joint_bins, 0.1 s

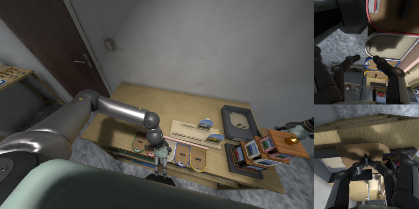R joints 90 54 -129 36 -67 45 -98, 517 -626 132, 1 25 -97, -100 9 1, 0, tips 0 -10 144, 23 78 145, 0 8 146, -23 84 143. L joints 67 27 -102 121 -62 -22 -10, 295 -8 67, -11 -30 -95, 99 -12 -8, 30, tips 0 25 145, 23 -102 129, 0 -23 147, -23 -102 129. Torso joints 823. Base. Head 11 50. Camera 131 12 745, 63 13 -77, 19 -98 0

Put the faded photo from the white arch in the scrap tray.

128 128 128 128 128 128 128 0 128 128 128 128 128 128 128 128 128 128 128 128 128 128 128 128 128 128 128 61 128 128 128 128 128 128 128 128 128 128 128 128 128 128 128 128 128 128
